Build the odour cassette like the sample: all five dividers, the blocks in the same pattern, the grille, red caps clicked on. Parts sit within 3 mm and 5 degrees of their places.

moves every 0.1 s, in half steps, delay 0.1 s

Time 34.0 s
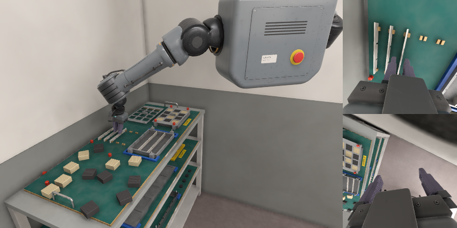C524 R597569590500600500599500517094e650483540 L419655529484598515589521460020e445569448

Le531544496
Le536544498
L500500500e538542501
Le525528502
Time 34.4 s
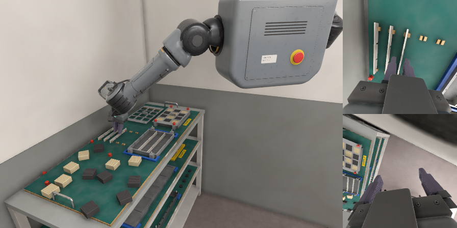C524 R597569590500600500599500517094e650483540 L419655529484598515589521460020e453578448

hold
hold
hold
L500500500
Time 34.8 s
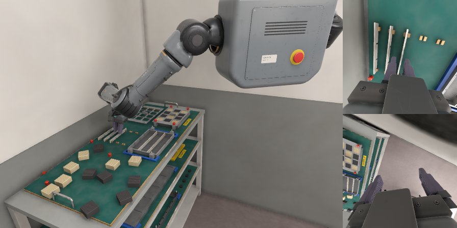C524 R597569590500600500599500517094e650483540 L419655529484598515589521460020e454580448

hold
Le524522503
Le548544509
L503502500e557550513
Le559546515
